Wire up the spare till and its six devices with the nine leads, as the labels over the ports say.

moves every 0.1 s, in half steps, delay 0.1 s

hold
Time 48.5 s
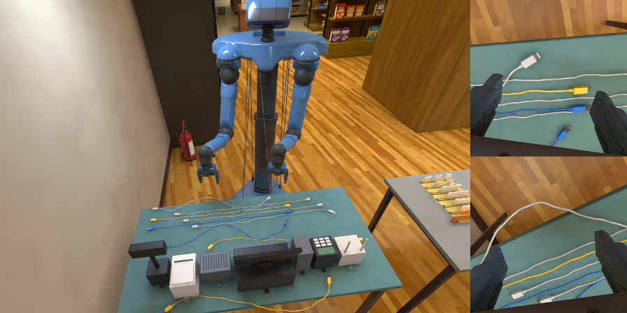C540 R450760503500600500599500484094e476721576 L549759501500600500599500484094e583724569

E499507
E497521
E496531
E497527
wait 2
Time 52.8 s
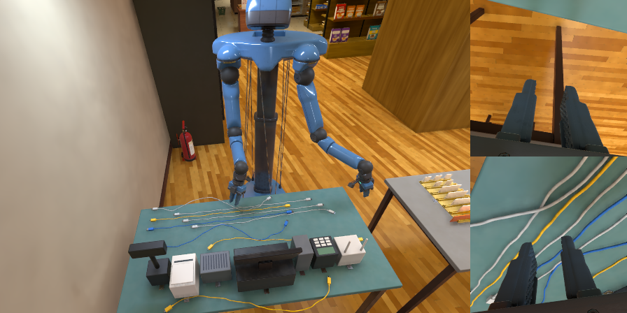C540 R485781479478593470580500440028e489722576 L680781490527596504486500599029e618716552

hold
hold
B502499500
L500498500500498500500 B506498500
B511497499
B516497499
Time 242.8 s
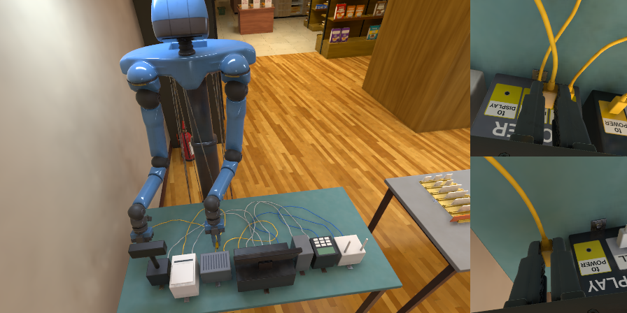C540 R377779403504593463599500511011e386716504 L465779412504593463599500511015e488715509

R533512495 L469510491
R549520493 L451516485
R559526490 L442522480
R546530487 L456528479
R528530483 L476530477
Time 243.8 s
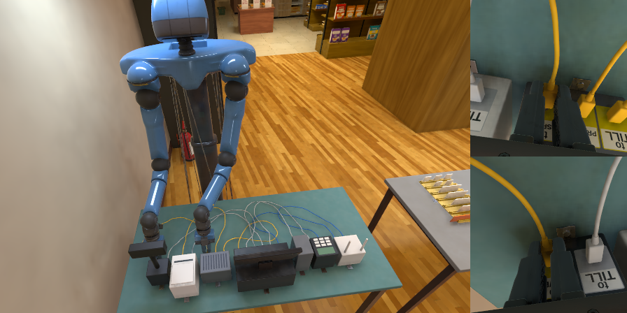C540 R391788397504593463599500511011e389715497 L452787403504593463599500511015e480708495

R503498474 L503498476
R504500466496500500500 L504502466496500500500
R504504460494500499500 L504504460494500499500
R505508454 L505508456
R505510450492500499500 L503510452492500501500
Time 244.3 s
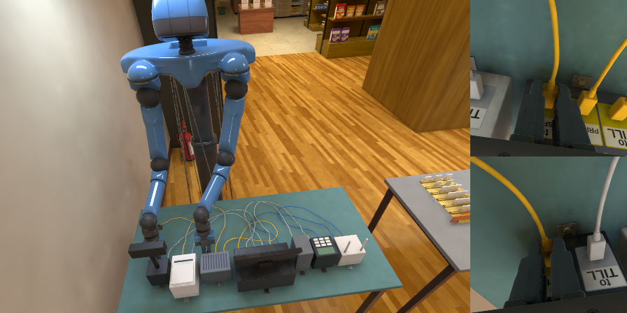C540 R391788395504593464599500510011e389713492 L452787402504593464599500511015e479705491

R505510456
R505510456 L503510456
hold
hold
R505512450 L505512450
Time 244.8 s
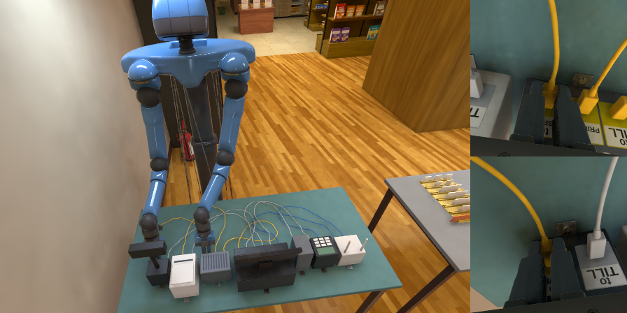C540 R391788395504593463599500510011e389712491 L452787401504593463599500511015e478705489

R506514444494498499500 L506514444
hold
hold
R505512454 L505512452
R504510464496500500500 L504510464496500500500
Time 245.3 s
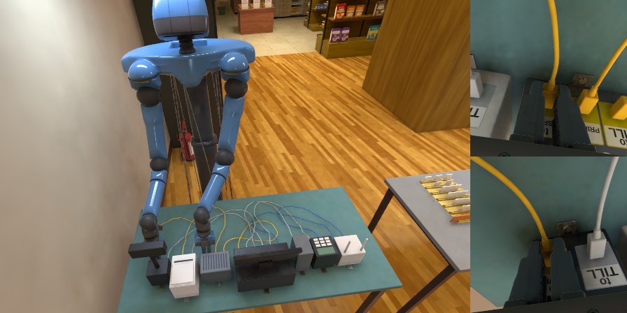C540 R391788395504593463599500510011e389712490 L452787401504593463599500510015e478704488

R502506478 L502506478498500500500
R503502490498498500500 L501502490
R502500496500498500500 L500500498500498500500
R502498502 L500498502
hold
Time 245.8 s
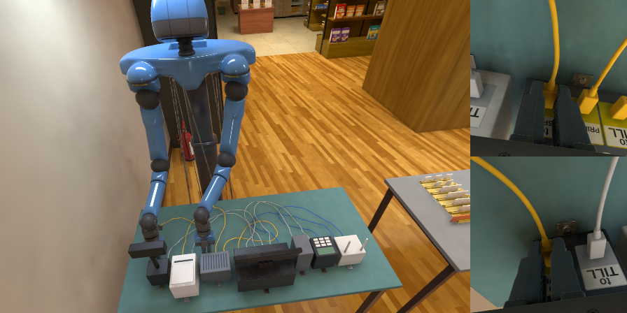C540 R391788395504593463599500510011e389714494 L452787401504593463599500511015e480707493

hold
R504498502500500500517 L502498502500500500514
hold
R502498504
hold
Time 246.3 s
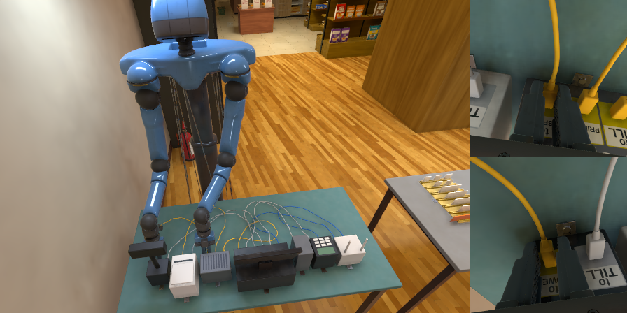C540 R391788395504593463599500510028e389714495 L452787401504593463599500511015e480707494

R500498502
hold
hold
hold
hold
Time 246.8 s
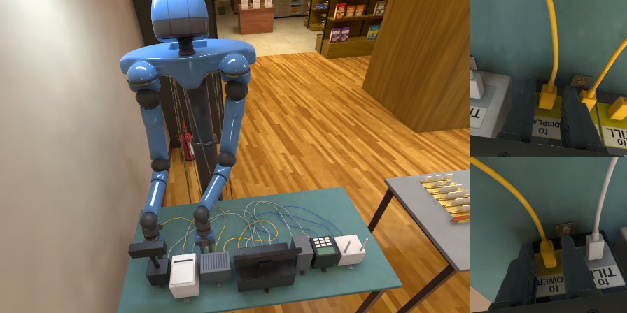C540 R391787396504593463599500511028e389714495 L452787402504593463599500511029e480707494

hold
R499486508 L499486508
R498470518 L498470518
R495454532 L499454532
R491446547 L499444548
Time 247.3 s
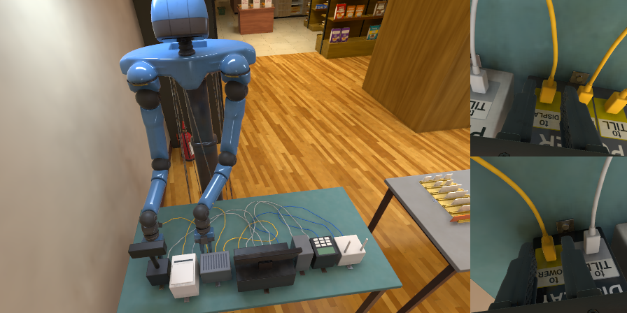C540 R391783398504593463599500511028e389715498 L452783405504593463599500511029e480709497

R483452569 L503452571
R475462584 L507464587
R472470590 L508470593
R472476590 L508474591
R478480578 L508480579
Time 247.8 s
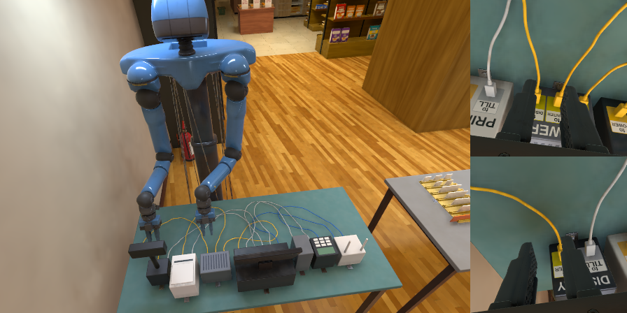C540 R385772418504593463599500511028e389718518 L453771426504593463599500511029e487716516

R482484560 L505484565
R486490541 L503490545
R491494525 L503494526
R497498512 L503498512
hold
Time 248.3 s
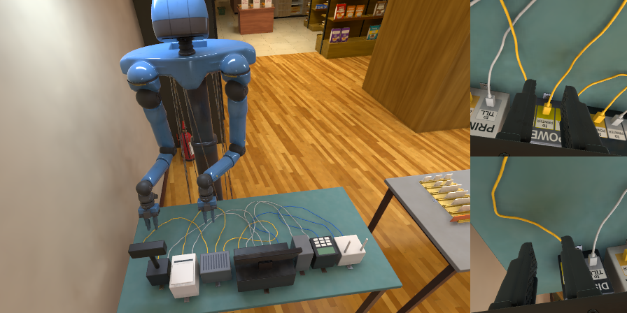C540 R381768431504593463599500511028e391718532 L454768439504593463599500511029e494718529

hold
hold
hold
hold
hold
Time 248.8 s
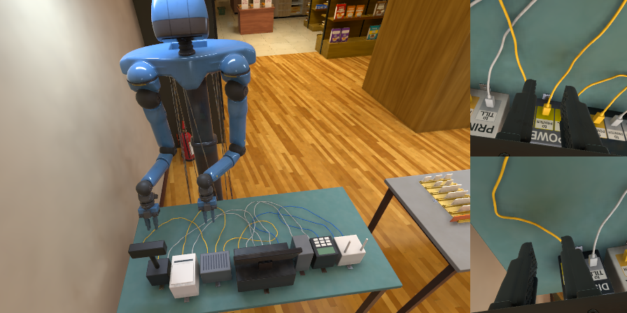C540 R381768431504593463599500511028e391718532 L455768439504593463599500511029e494718529

hold
hold
hold
hold
hold
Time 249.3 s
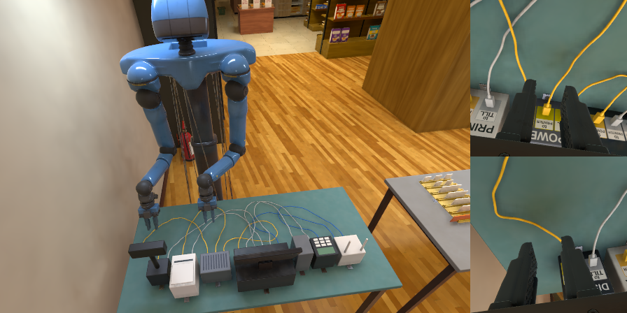C540 R381768431504593463599500511028e391718532 L455768439504593463599500511029e494718529

done
